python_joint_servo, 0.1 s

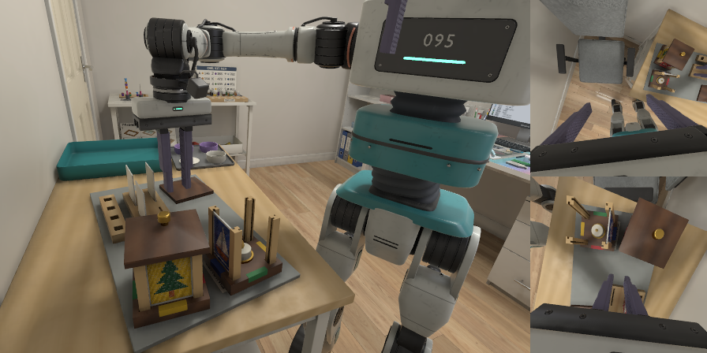R joints 81 66 -82 103 -93 91 -34, 445 -353 169, 0 0 -100, 94 -34 0, 24. L joints 132 16 -103 78 -50 98 -120, 436 60 442, 0 0 -100, 0 -100 0, 128. Torso joints 399. Base. Camera 785 76 428, -76 -50 -40, -57 82 7
right.servo_j([1.419, 1.154, -1.433, 1.798, -1.630, 1.582, -0.588])
right.gripper.move(0.024)
left.servo_j([2.309, 0.283, -1.799, 1.368, -0.880, 1.716, -2.086])
left.gripper.move(0.128)
torso.move(0.399)
base.move(0.000, 0.000, 0.000)

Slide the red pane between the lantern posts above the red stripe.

right.servo_j([1.401, 1.244, -1.418, 1.709, -1.628, 1.573, -0.757])
